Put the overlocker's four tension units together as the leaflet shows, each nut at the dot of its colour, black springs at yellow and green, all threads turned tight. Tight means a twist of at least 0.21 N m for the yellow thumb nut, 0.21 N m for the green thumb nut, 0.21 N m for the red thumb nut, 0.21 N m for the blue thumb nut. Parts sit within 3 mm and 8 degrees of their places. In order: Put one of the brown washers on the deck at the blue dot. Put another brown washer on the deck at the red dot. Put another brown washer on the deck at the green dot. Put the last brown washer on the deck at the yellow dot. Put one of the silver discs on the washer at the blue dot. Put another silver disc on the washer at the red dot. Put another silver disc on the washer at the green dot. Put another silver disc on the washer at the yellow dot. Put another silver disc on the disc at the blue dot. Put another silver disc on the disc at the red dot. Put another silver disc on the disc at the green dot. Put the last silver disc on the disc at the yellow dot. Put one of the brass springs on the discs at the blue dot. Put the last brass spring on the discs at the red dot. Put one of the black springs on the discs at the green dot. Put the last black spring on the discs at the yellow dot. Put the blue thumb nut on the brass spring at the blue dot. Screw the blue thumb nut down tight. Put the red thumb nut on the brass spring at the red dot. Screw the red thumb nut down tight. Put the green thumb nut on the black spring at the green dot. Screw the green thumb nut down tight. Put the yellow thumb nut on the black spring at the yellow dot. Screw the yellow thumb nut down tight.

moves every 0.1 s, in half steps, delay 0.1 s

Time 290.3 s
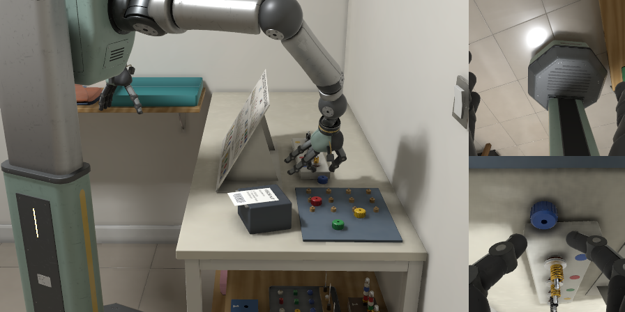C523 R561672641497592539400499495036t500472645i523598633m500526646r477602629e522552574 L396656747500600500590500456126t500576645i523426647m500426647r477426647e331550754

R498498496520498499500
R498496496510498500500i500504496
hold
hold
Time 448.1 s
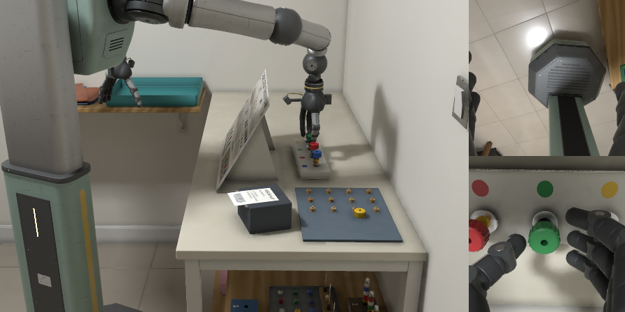C523 R559664693500600500480500598038t500471645i523526646m500527647r477526646e528566631 L396649747500600500590500456126t500576645i523426647m500426647r477426647e331544754

R498496498500384500500
R496498498500382500500
R496498500500382500500
R496496498500384500500
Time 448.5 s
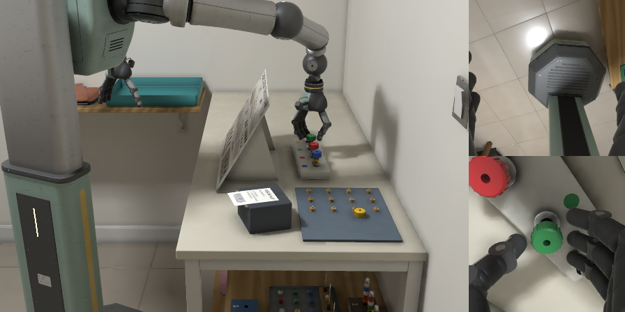C523 R559664693500600500412500547037t500472645i523526646m500527647r477526646e529563631 L396649747500600500590500456126t500576645i523426647m500426647r477426647e331544754

R496496498500382500500
R498498498500382500500
R498498498500384500500e498480512
R496496498502384500500
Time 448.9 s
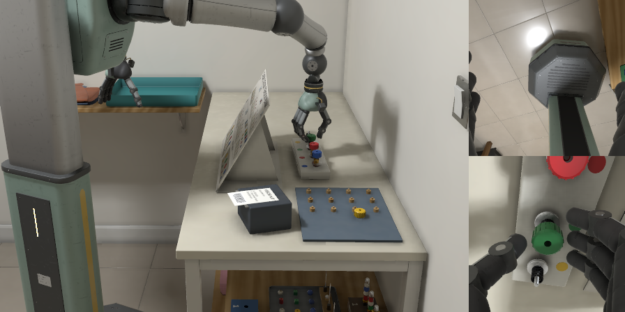C523 R559664692500600499407500463037t500472645i523526646m500527647r477526646e529560632 L396649747500600500590500456126t500576645i523426647m500426647r477426647e331544754

R496496498502384500500
R498498498500386500500
R498498500500382500500
R498498500500384500500t500501500i500498500m500498500r500499500
